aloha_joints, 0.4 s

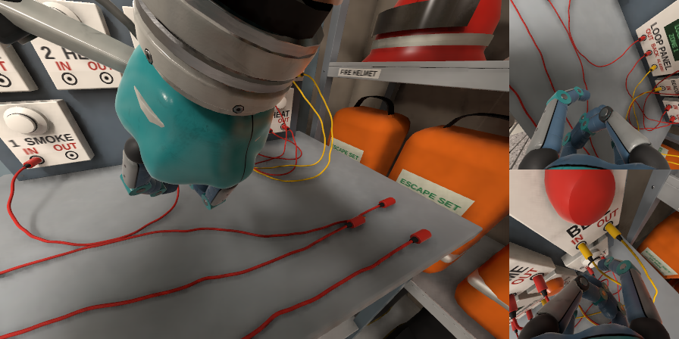R joints 116 28 -118 70 86 -45 -133, 677 -86 241, 69 -2 -73, -64 -49 -59, 0, tips 0 24 79, 16 0 123, 0 -5 97, -17 0 124. L joints 114 13 -98 121 88 -95 -9, 311 69 148, 46 43 -78, 56 54 63, 0, tips 0 -24 80, 17 0 123, 0 5 96, -17 0 123. Torso joints 471. Base. Head 0 32. Camera 166 0 246, 85 0 -53, 0 -100 0
[1.988, 0.229, -1.707, 2.110, 1.535, -1.657, -0.150, 0.00, 0.000, -0.024, 0.080, 0.017, 0.000, 0.123, 0.000, 0.005, 0.096, -0.017, 0.000, 0.123, 2.023, 0.480, -2.058, 1.230, 1.496, -0.779, -2.316, 0.00, 0.000, 0.024, 0.079, 0.016, 0.000, 0.123, 0.000, -0.005, 0.097, -0.017, 0.000, 0.124, 0.471, 0.000, 0.000, 0.000, 0.000, 0.556]

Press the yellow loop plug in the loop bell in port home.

[1.988, 0.229, -1.707, 2.111, 1.535, -1.657, -0.150, 0.00, 0.000, -0.023, 0.084, 0.017, 0.000, 0.123, 0.000, 0.012, 0.086, -0.017, 0.000, 0.123, 1.987, 0.451, -2.048, 1.160, 1.507, -0.775, -2.357, 0.00, 0.000, 0.023, 0.084, 0.016, 0.000, 0.123, 0.000, -0.011, 0.087, -0.017, 0.000, 0.123, 0.471, 0.000, 0.000, 0.000, 0.000, 0.555]
